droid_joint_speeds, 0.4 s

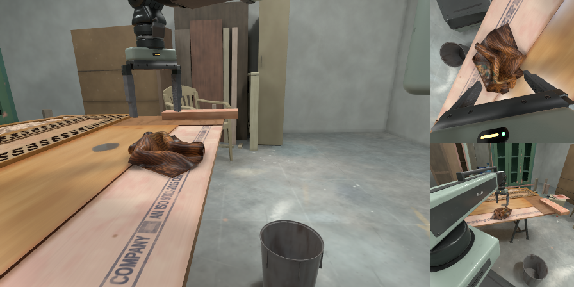R joints -17 107 0 -90 17, 652 183 807, 1 0 -100, 0 100 0, 110. Torso joints 564. Camera 98 457 881, 74 -62 -27, -65 -76 -2

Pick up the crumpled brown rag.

[0.00, 0.000, 0.00, 0.00, 0.00, 0.00, -0.058]
